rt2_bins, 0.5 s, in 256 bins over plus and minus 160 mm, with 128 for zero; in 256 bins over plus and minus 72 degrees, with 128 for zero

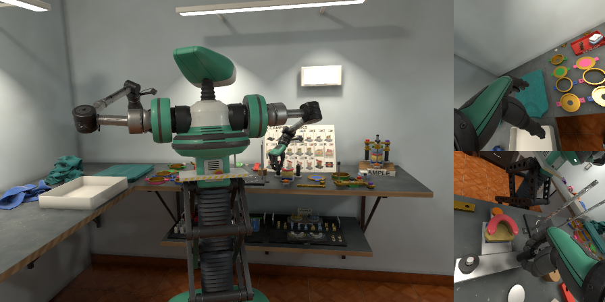R 360 -407 56, -1 2 -100, -52 85 2, 16, tips 15 29 124, 24 60 125, 6 59 125, -10 43 56, -22 42 51. L 398 332 336, 0 1 -100, -100 -1 0, 96, tips 15 12 123, 21 -106 124, 4 -106 125, -13 -107 122, -28 -104 102. Base. Camera -1461 141 523, 97 -14 -19, -15 -99 -3

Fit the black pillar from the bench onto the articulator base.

0 128 128 141 128 128 128 140 128 116 128 128 142 128 128 142 128 128 127 131 128 127 131 128 128 128 128 128 128 0 128 128 128 128 128 128 128 128 128 128 128 128 128 128 128 128 128 128
